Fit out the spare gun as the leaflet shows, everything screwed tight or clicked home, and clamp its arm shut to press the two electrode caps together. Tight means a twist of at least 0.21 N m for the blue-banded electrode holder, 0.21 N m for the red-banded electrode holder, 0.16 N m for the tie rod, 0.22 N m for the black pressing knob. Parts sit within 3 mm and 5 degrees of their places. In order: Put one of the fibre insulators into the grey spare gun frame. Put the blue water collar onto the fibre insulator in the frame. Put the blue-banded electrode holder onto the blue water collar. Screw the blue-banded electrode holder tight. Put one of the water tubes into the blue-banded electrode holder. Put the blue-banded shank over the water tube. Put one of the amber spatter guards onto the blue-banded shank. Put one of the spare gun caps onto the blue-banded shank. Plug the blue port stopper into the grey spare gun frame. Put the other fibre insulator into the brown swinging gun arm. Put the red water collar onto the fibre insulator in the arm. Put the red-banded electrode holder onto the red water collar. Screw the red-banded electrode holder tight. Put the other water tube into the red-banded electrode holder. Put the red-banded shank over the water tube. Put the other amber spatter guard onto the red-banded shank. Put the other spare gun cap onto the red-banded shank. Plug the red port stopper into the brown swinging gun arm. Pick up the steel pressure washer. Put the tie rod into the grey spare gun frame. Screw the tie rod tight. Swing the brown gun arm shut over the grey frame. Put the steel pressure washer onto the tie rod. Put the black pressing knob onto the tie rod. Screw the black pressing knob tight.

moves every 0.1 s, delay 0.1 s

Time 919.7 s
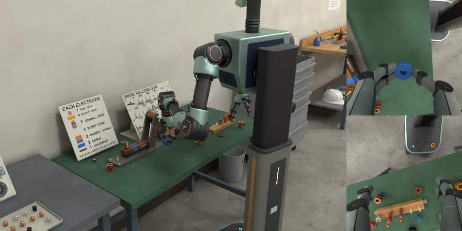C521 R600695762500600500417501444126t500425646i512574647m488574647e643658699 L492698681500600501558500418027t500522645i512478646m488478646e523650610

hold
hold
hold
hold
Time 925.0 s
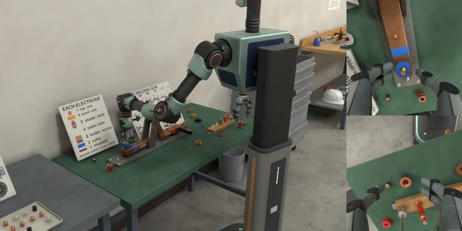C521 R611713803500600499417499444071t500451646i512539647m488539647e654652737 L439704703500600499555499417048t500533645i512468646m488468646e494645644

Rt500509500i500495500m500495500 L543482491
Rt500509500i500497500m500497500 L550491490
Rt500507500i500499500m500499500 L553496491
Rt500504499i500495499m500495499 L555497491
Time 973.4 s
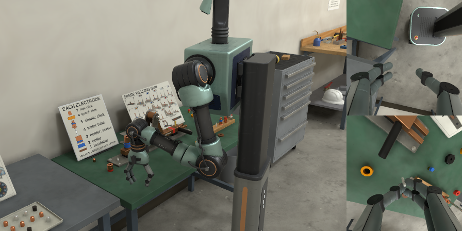C521 R540697764505596527500473596000t500495645i512509647m488504646e606611722 L464695580500600500589500454048t500533645i512468646m488468646e534656548

R461488461502474495500
R460489461503476494500
R461490462503479492500
R461491463503481491500
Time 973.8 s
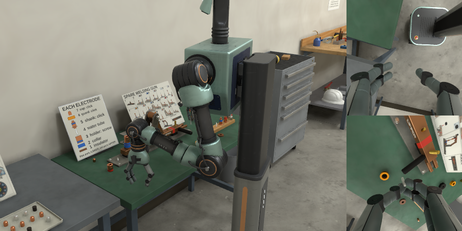C521 R523693748502595531463472588000t500495645i512509647m488504646e596636707 L465695581500600500589500454048t500533645i512468646m488468646e534656548

R461491464503482491500
R460492463504483491500
R461492463504483491500
R460492462503482492500
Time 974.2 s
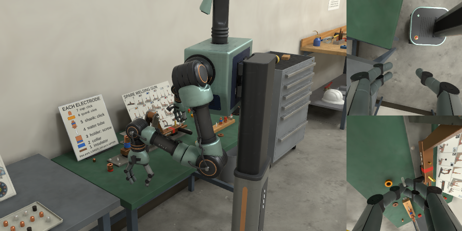C521 R507690734506593536438475575000t500495645i512509647m488504646e572655682 L464695580500600500589500454048t500533645i512468646m488468646e534656548

R458491464501480496500
R457491468497480500500
R456492473492480504500
R454492477486480507500
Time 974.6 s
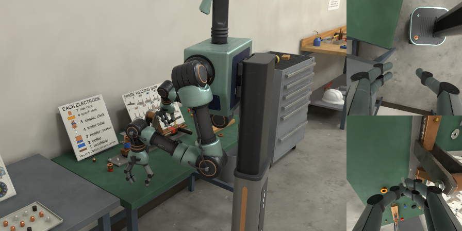C521 R488686719499593536419479554000t500495645i512509647m488504646e554658665 L464695580500600500589500454048t500533645i512468646m488468646e534656548

R452492480483479508500
R451493483483479507500
R449495485486479504500
R447495487489479501500
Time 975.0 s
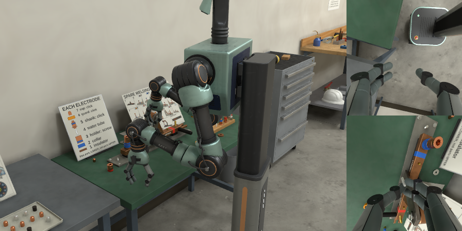C521 R467684711483598511408480533000t500495645i512509647m488504646e541654671 L464695580500600500589500454048t500533645i512468646m488468646e534656548

R446496488494478499500
R446498490498478498500
R456502493501482498500t500503499i500494498
R470507495502487499500
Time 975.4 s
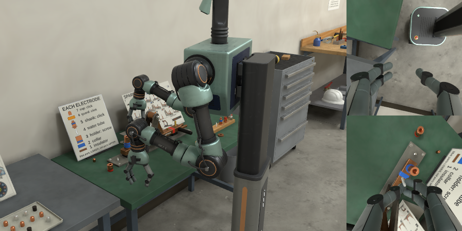C521 R444683706485599499401485503000t500495645i512509647m488504646e521643674 L464695580500600500589500454048t500533645i512468646m488468646e534656548

R484508497501493500500
hold
R501500500
R502499500500500501500
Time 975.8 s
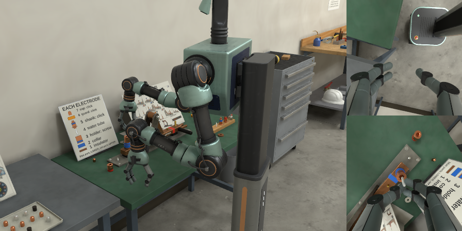C521 R437686705486599499401486494000t500494646i512508647m488504646e518641674 L464695580500600500589500454048t500533645i512468646m488468646e534656548

hold
hold
hold
hold
R501500501
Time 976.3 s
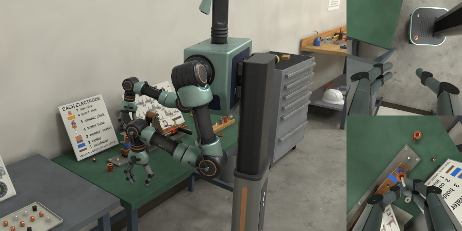C521 R437686705485599499401485494000t500494646i512508647m488504646e518641674 L464695580500600500589500454048t500533645i512468646m488468646e534656548

hold
hold
R501500500
R501507501500500499500
R500513502499500498500
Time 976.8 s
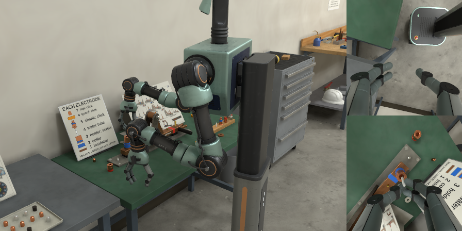C521 R437686705485599499401485494000t500494646i512508647m488504646e518641675 L464695580500600500589500454048t500533645i512468646m488468646e534656548

R500513502499500498500
R500510502
R501508500
R501506499
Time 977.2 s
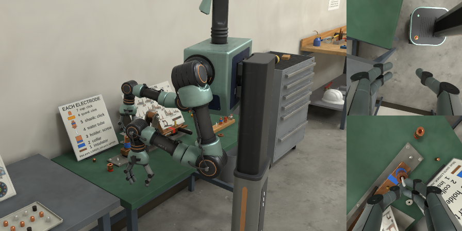C521 R437692706488599498401487494000t500494646i512508647m488504646e517640676 L464695580500600500589500454048t500533645i512468646m488468646e534656548

hold
hold
R501499500
hold
hold
